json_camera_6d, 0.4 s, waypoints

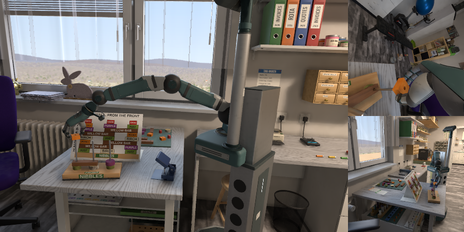R -500 98 1118, -24 82 52, -85 9 -52, 33, tips 15 22 124, 24 70 125, 6 70 125. Base. Camera 1341, 4 -97 -23
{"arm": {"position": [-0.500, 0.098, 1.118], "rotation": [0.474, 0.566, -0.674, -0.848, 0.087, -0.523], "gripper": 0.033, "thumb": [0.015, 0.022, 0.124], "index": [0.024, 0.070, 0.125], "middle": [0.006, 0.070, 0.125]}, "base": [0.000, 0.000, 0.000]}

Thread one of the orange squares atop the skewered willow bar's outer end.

{"arm": {"position": [-0.502, 0.107, 1.124], "rotation": [0.468, 0.557, -0.686, -0.855, 0.090, -0.511], "gripper": 0.018, "thumb": [0.017, 0.038, 0.121], "index": [0.023, 0.061, 0.123], "middle": [0.006, 0.062, 0.122]}, "base": [0.000, 0.000, 0.000]}
